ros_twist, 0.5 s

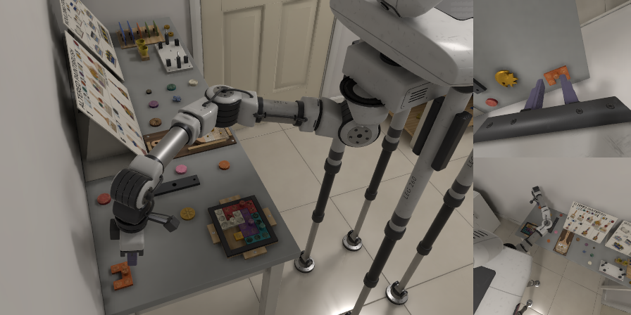R 883 24 79, 14 -5 -99, 31 95 -1, 32. Base. Camera 925 586 904, -34 -62 -70, -88 47 2

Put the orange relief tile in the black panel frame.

twist: {linear: {x: 0.034, y: -0.002, z: -0.043}, angular: {x: 0.00, y: -0.01, z: 0.00}}
gripper: {position: 0.032}
cmd_vel: {linear: {x: 0.000, y: 0.000}, angular: {z: 0.000}}
